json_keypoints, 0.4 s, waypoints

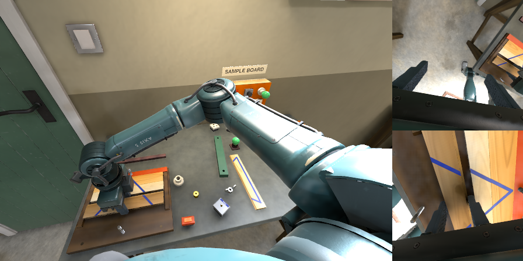R 406 45 38, 0 -1 -100, 96 -29 0, 40. L 458 349 288, 0 0 -100, 0 -100 0, 110. Base. Head -28 39. Camera 105 -41 508, 68 -37 -63, -48 -88 0
{"right": {"points": [406.1, 45.3, 157.9, 378.0, 53.3, 37.7, 435.0, 36.0, 38.0]}, "left": {"points": [458.2, 348.6, 408.1, 458.3, 283.6, 288.1, 458.2, 413.6, 288.1]}, "base": [0.0, 0.0, 0.000], "head": [-0.497, 0.681]}

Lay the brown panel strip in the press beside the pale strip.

{"right": {"points": [405.5, 45.5, 147.5, 370.3, 55.9, 27.3, 441.8, 34.2, 27.7]}, "left": {"points": [457.9, 348.6, 408.3, 458.1, 283.7, 288.3, 457.9, 413.7, 288.3]}}
